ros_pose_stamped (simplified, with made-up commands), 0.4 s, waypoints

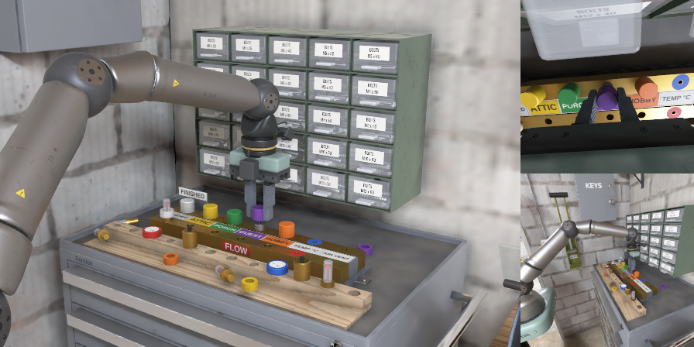R 674 -5 64, 0 0 -100, -2 -100 0, 29. Camera -329 -656 493, 81 52 -28, 54 -84 0
pose: {position: {x: 0.6741, y: -0.0048, z: 0.0644}, orientation: {x: 1.000, y: -0.011, z: 0.001, w: 0.002}}
gripper: {position: 0.0290}

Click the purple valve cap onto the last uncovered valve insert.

pose: {position: {x: 0.6739, y: -0.0056, z: 0.0518}, orientation: {x: 1.000, y: -0.010, z: 0.001, w: 0.002}}
gripper: {position: 0.0230}
